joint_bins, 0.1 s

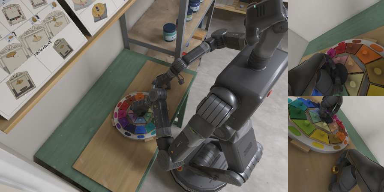R joints 58 25 -89 102 39 -51 32, 396 44 17, 0 0 -100, 59 81 0, 20, tips 17 22 106, 17 71 107, 6 43 74, -10 41 66, -21 39 60. L joints 7 30 -24 126 -4 -104 67, 377 266 53, 1 0 -100, -76 -65 0, 13, tips 18 -27 107, 19 -65 108, 7 -45 63, -10 -43 56, -22 -42 51. Torso joints 386. Base. Camera -84 637 1051, 43 -39 -82, -73 -68 -6

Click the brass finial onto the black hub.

128 128 128 127 128 128 128 55 128 128 128 128 128 128 128 128 128 128 128 128 128 128 128 127 128 128 127 128 130 128 0 128 128 128 128 128 128 128 128 128 128 128 128 128 128 128 128 128 128 128
